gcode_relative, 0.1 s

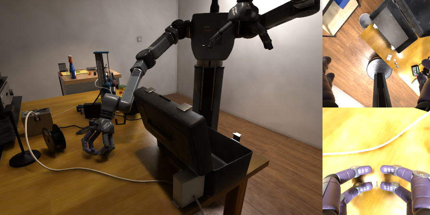R 858 -521 12, 58 -12 -81, -20 -98 0, 19, tips 22 -19 156, 22 19 156, -22 19 155, -22 -19 155. L 620 90 470, 0 0 -100, 0 -100 0, 151, tips 22 114 155, 22 -116 159, -22 -116 159, -22 116 159. Camera 1503 -56 537, -91 -20 -37, -21 98 -1

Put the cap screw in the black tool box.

T1 G91 G1 X-0.3 Y-0.2 Z-0.5
